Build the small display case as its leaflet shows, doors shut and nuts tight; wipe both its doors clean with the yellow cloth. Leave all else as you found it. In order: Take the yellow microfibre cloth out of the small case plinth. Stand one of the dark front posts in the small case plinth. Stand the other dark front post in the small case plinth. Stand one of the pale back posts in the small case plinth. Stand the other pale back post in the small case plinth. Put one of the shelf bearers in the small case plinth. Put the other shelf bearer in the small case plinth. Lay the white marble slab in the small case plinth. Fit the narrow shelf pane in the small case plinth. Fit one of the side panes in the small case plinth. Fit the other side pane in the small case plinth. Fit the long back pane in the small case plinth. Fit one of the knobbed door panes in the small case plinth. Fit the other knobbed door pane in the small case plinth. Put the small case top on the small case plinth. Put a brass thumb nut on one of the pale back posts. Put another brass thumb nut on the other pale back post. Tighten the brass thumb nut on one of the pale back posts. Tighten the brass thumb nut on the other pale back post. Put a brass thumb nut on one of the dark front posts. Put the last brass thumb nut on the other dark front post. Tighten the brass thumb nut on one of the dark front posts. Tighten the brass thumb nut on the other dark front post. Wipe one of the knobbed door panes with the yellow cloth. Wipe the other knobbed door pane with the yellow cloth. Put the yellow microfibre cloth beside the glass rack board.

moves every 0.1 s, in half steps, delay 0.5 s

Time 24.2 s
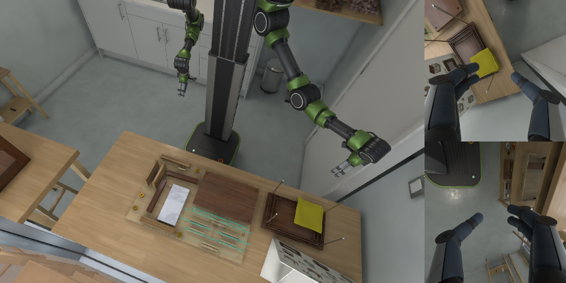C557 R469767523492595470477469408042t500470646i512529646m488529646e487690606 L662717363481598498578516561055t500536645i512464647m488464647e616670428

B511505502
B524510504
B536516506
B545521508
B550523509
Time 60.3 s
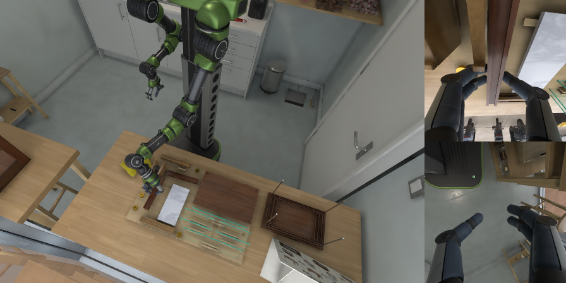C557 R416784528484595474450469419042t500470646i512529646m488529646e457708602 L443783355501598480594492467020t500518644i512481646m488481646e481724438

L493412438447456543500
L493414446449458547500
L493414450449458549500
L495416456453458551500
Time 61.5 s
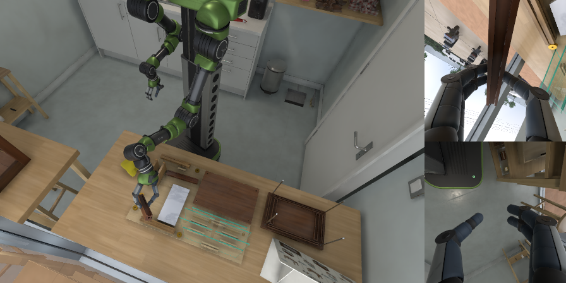C557 R416784528484595474450469419042t500470646i512529646m488529646e457708602 L443740324490551415585549519020t500518644i512481646m488481646e483724436

L504414486465466565500
L504416488465468565500
L506416490467468565500
L506420492469470565500
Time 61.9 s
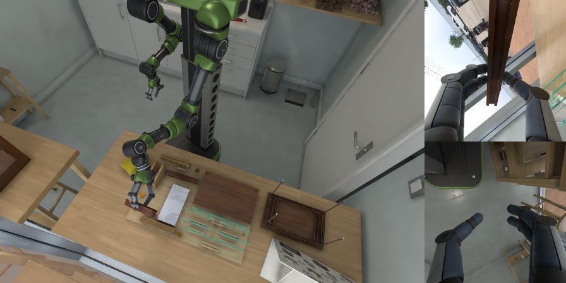C557 R416784528484595474450469419042t500470646i512529646m488529646e457708602 L443727319497528404560577521020t500518644i512481646m488481646e482724435

L506426494471472565500
L506438496475478557500
L506450500481482546500
L504468500487490530500
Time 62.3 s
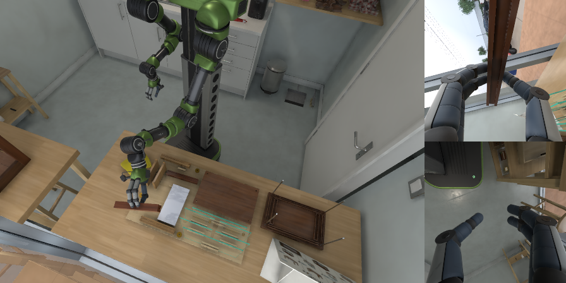C557 R416784528484595474450469419042t500470646i512529646m488529646e457708602 L444712316511509401526596511020t500518644i512481646m488481646e481723434

hold
L502492502
hold
L502498502500500500500
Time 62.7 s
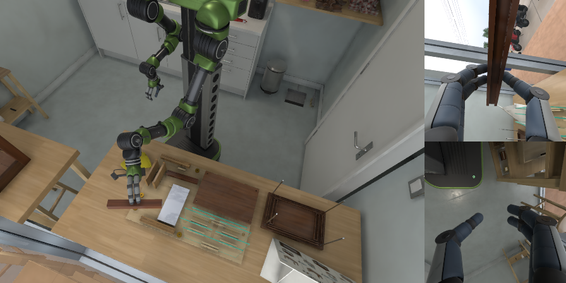C557 R416784528484595474450469419042t500470646i512529646m488529646e457708602 L445700314526498403490599496020t500518644i512481646m488481646e479721432

hold
B499502503
B497508511
B494516523
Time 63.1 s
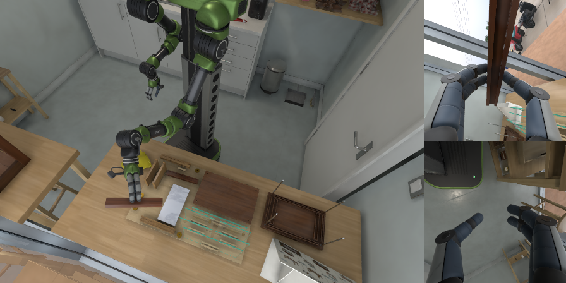C557 R416784528484595474450469419042t500470646i512529646m488529646e457708602 L446696314530497405478597489020t500518644i512481646m488481646e479720431

B490525536
B486533547
Lt500477490m500523490 B482540557
B480545565
B478549572
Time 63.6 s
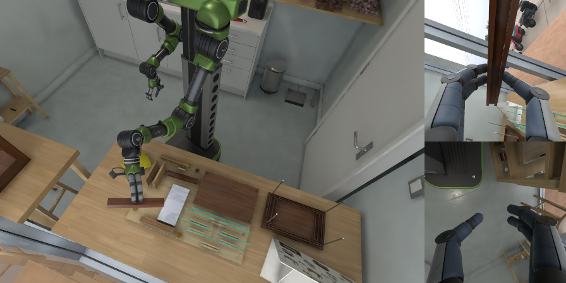C557 R417785527484595473451469418042t500470646i512529646m488529646e457708602 L449696314532496405478597489020t500518644i512481646m488481646e481720431

B476551576
B475553578
B475553579
B476552577
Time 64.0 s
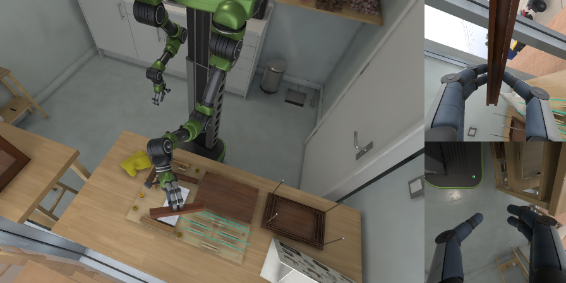C557 R431785515488595472462469413042t500470646i512529646m488529646e460707595 L491697308544497410480597486020t500518644i512481646m488481646e507720428

B477549573
B479545566
B482540558
B486533549
